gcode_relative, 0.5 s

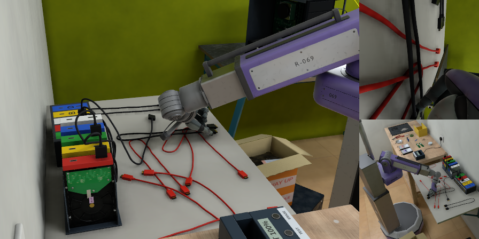R 249 -389 11, -70 29 -65, -35 -94 -4, 3, tips 14 33 122, 15 67 123, 7 35 83, -9 31 75, -18 32 67. Base. Camera 992 511 604, -52 -74 -43, -82 57 2

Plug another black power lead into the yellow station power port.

G91 G1 X0.3 Y-0.8 Z10.0 A0.0 B0.0 C0.0 S0.0
M100 (thumb) -0.9 1.4 -0.2
M100 (index) 0.1 -1.2 -0.1
M100 (middle) 0.1 -2.1 -6.7
M100 (ring) 0.3 -1.7 -5.9
M100 (little) -0.3 -1.3 -7.1
